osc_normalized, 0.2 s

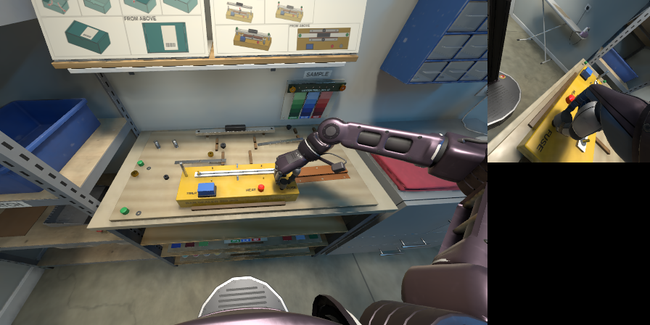R 413 -154 116, 0 0 -100, -8 100 0, 10, tips 14 24 105, 13 55 106, 5 37 59, -8 35 52, -18 34 47. Base. Camera 129 -8 542, 66 -4 -75, -7 -100 0

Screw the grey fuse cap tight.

[0.000, 0.000, 0.000, 0.000, 0.000, 0.000, 0.69, -0.001, -0.086, 0.018, -0.016, 0.092, 0.018, 0.000, 0.000, 0.000, 0.000, 0.000, 0.000, 0.000, 0.000, 0.000, 0.000, 0.000, 0.000]
